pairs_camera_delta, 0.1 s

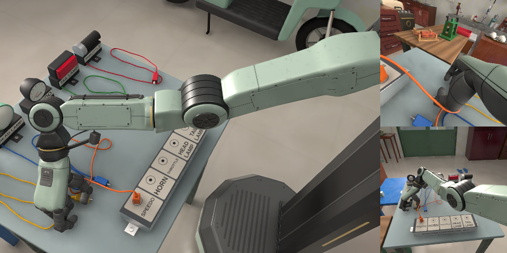R -277 212 806, 22 62 76, -28 78 -55, 14, tips 26 34 126, 23 81 130, 8 52 90, -14 49 80. Base. Camera 827, 13 -55 -83

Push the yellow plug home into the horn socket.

position x=+0 y=+5 z=+9 rotation rx=-0.4 ry=-0.1 rz=-0.3 grip=+7 thumb thumb_x=-10 thumb_y=-7 thumb_z=+4 index index_x=+0 index_y=+0 index_z=+0 middle middle_x=+0 middle_y=+0 middle_z=+0 ring ring_x=+0 ring_y=+0 ring_z=+0 | base forward=+0 left=+0 turn_left=+0.0
